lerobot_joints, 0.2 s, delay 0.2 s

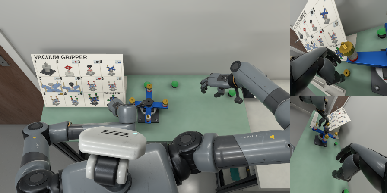R joints 52 134 -77 123 152 -41 -73, 358 -454 211, 1 0 -100, 71 71 0, 36, tips 17 21 123, 26 73 125, 6 73 125, -13 40 67. L joints 53 24 -86 113 21 -106 123, 431 -45 70, -1 -1 -100, -90 -43 1, 38, tips 17 -20 123, 26 -74 125, 6 -74 125, -13 -40 67. Torso joints 746. Camera -40 -46 1141, 43 -12 -89, -26 -97 0
{"right_j1.pos": 51.5, "right_j2.pos": 133.8, "right_j3.pos": -77.0, "right_j4.pos": 123.3, "right_j5.pos": 152.3, "right_j6.pos": -41.1, "right_j7.pos": -72.7, "right_grip.pos": 37, "right_thumb_x.pos": 16.6, "right_thumb_y.pos": 20.7, "right_thumb_z.pos": 123.2, "right_index_x.pos": 25.9, "right_index_y.pos": 73.0, "right_index_z.pos": 124.6, "right_middle_x.pos": 5.6, "right_middle_y.pos": 73.0, "right_middle_z.pos": 125.1, "right_ring_x.pos": -13.1, "right_ring_y.pos": 40.1, "right_ring_z.pos": 66.7, "left_j1.pos": 52.5, "left_j2.pos": 23.8, "left_j3.pos": -86.3, "left_j4.pos": 112.5, "left_j5.pos": 21.4, "left_j6.pos": -106.4, "left_j7.pos": 122.8, "left_grip.pos": 39, "left_thumb_x.pos": 16.6, "left_thumb_y.pos": -19.7, "left_thumb_z.pos": 123.3, "left_index_x.pos": 26.0, "left_index_y.pos": -74.1, "left_index_z.pos": 124.9, "left_middle_x.pos": 5.6, "left_middle_y.pos": -73.6, "left_middle_z.pos": 124.7, "left_ring_x.pos": -13.1, "left_ring_y.pos": -39.9, "left_ring_z.pos": 66.7, "t1.pos": 745.5}

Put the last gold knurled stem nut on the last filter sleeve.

{"right_j1.pos": 51.5, "right_j2.pos": 133.8, "right_j3.pos": -77.0, "right_j4.pos": 123.3, "right_j5.pos": 152.4, "right_j6.pos": -41.1, "right_j7.pos": -72.8, "right_grip.pos": 37, "right_thumb_x.pos": 16.7, "right_thumb_y.pos": 20.7, "right_thumb_z.pos": 123.2, "right_index_x.pos": 26.4, "right_index_y.pos": 73.5, "right_index_z.pos": 124.8, "right_middle_x.pos": 5.6, "right_middle_y.pos": 73.3, "right_middle_z.pos": 125.0, "right_ring_x.pos": -13.3, "right_ring_y.pos": 40.1, "right_ring_z.pos": 66.1, "left_j1.pos": 51.4, "left_j2.pos": 23.1, "left_j3.pos": -88.5, "left_j4.pos": 109.4, "left_j5.pos": 19.7, "left_j6.pos": -103.5, "left_j7.pos": 123.4, "left_grip.pos": 39, "left_thumb_x.pos": 16.5, "left_thumb_y.pos": -19.5, "left_thumb_z.pos": 123.3, "left_index_x.pos": 25.9, "left_index_y.pos": -74.2, "left_index_z.pos": 124.9, "left_middle_x.pos": 5.6, "left_middle_y.pos": -72.9, "left_middle_z.pos": 124.8, "left_ring_x.pos": -13.1, "left_ring_y.pos": -39.9, "left_ring_z.pos": 66.8, "t1.pos": 746.0}
